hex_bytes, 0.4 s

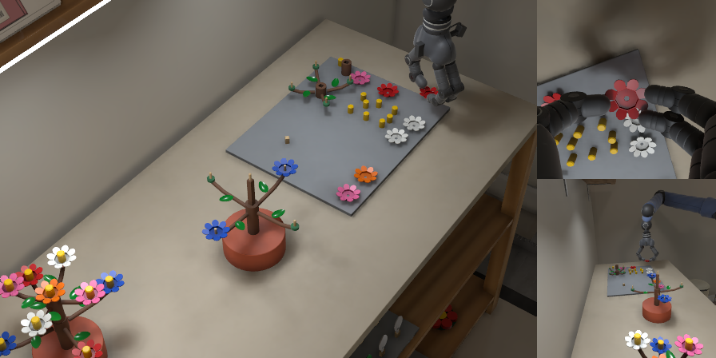R 331 1325 1585, 1 100 -3, 50 -3 -86, 33, tips 0 -29 159, 15 28 161, -15 25 160. Base. Camera 1390, -2 71 70, 100 3 0

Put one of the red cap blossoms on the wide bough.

4E684E5587F780680FE1A800800800800800800800800800800800800
